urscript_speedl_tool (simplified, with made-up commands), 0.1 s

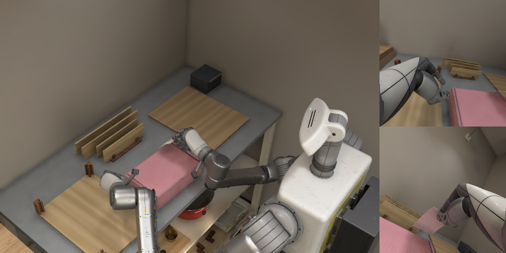R -10 1321 1387, -55 54 64, -37 -84 39, 0, tips 17 42 133, 18 54 135, 7 49 68, -11 46 61. L -197 1332 1183, 33 67 67, 89 1 -45, 10, tips 16 -32 134, 17 -70 136, 7 -47 80, -11 -43 71. Base. Camera 1501, 2 67 74, 100 -4 0

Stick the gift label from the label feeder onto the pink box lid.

right: speedl(in_tool([0.172, -0.046, -0.053, 0.00, 0.00, 0.00]), a=5)
right: rq_move(255)
right: set_thumb([0.000, 0.000, 0.000])
right: set_index([0.000, 0.000, 0.000])
right: set_middle([0.000, 0.000, 0.000])
right: set_ring([0.000, 0.000, 0.000])
left: speedl(in_tool([-0.004, 0.000, -0.003, 0.00, 0.00, 0.00]), a=5)
left: rq_move(230)
left: set_thumb([0.000, 0.000, 0.000])
left: set_index([0.000, 0.000, 0.000])
left: set_middle([0.000, 0.000, 0.000])
left: set_ring([0.000, 0.000, 0.000])
set_base([0.000, 0.000, 0.00])
